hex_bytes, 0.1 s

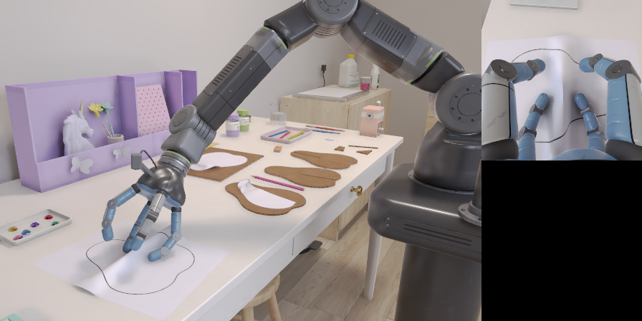R -185 349 621, -36 68 -64, -38 52 77, 65, tips 0 -41 147, 43 0 147, 2 39 146, -39 -1 146. Camera 382, 0 30 95, 100 -1 0

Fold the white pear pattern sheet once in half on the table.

7F880D801800800800A1E8008197FA7E88007FA7FF7F17FF80F7FB7FF
